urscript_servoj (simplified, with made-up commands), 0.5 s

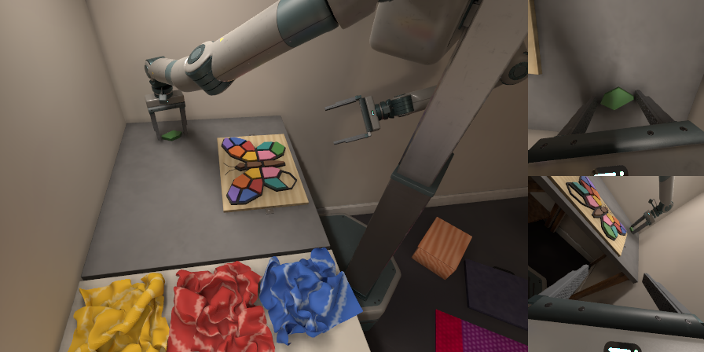R joints -46 23 -25 116 117 -1 12, 233 -86 57, 74 54 -41, 65 -39 66, 128. L joints 50 23 -56 43 54 -73 -13, 707 323 7, 0 0 -100, 46 89 0, 91. Torso joints 926. Base. Camera -126 853 691, 42 -59 -69, -78 -62 5
right: servoj([-0.8048, 0.4030, -0.4369, 2.0195, 2.0498, -0.0243, 0.2179])
right: rq_move(0)
left: servoj([0.8690, 0.3933, -0.9758, 0.7515, 0.9363, -1.2818, -0.2249])
left: rq_move(75)
set_torso([0.926])
set_base([0.000, 0.000, 0.0000])

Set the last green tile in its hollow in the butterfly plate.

right: servoj([-0.8055, 0.4021, -0.4362, 2.0194, 2.0495, -0.0252, 0.2175])
left: servoj([0.8690, 0.4223, -0.9720, 0.8250, 0.9375, -1.3245, -0.1884])
left: rq_move(113)
set_base([0.000, 0.000, -0.0003])
